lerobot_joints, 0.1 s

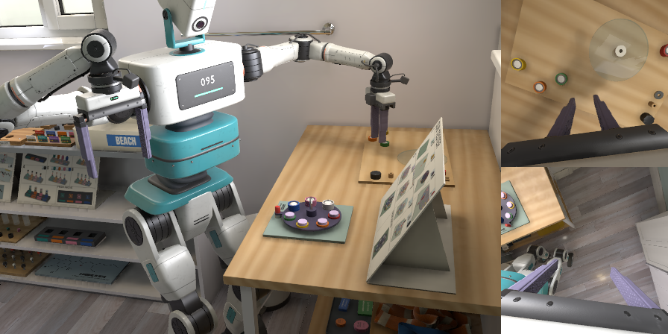R joints 170 83 -131 128 -58 115 -132, 262 -359 304, 0 0 -100, 0 -100 0, 128. L joints 96 103 -103 92 -91 83 -129, 287 619 72, -1 -1 -100, 88 -47 0, 44. Torso joints 334. Base. Camera 1287 -889 748, -68 61 -40, 69 72 -7
{"right_j1.pos": 170.4, "right_j2.pos": 83.3, "right_j3.pos": -131.4, "right_j4.pos": 127.8, "right_j5.pos": -58.5, "right_j6.pos": 115.1, "right_j7.pos": -131.6, "right_grip.pos": 100, "left_j1.pos": 96.4, "left_j2.pos": 103.1, "left_j3.pos": -103.2, "left_j4.pos": 92.3, "left_j5.pos": -91.1, "left_j6.pos": 83.5, "left_j7.pos": -128.7, "left_grip.pos": 34, "t1.pos": 333.6, "forward.pos": 0.0, "left.pos": 0.0, "turn_left.pos": 0.0}

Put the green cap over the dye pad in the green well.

{"right_j1.pos": 170.4, "right_j2.pos": 83.3, "right_j3.pos": -131.4, "right_j4.pos": 127.7, "right_j5.pos": -58.5, "right_j6.pos": 115.0, "right_j7.pos": -131.6, "right_grip.pos": 100, "left_j1.pos": 95.0, "left_j2.pos": 103.0, "left_j3.pos": -102.6, "left_j4.pos": 84.2, "left_j5.pos": -90.2, "left_j6.pos": 82.4, "left_j7.pos": -135.9, "left_grip.pos": 34, "t1.pos": 333.6, "forward.pos": 0.0, "left.pos": 0.0, "turn_left.pos": 0.0}
